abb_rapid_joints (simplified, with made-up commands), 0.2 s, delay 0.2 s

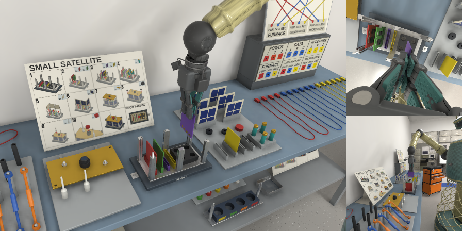R joints 135 23 39 112 -55 -53 86, 670 -78 1025, 0 0 -100, -46 -89 0, 2. Torso joints 657. Camera 333 580 1518, 42 -70 -57, -82 -56 9
MoveAbsJ [134.7,22.6,39.0,112.2,-55.4,-53.3,85.8], v10, fine, tool0;
g_MoveTo 2.0;
Set_torso [656.9];

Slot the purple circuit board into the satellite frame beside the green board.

MoveAbsJ [128.5,16.1,40.3,105.6,-55.3,-50.7,87.2], v300, fine, tool0;
g_MoveTo 0.0;
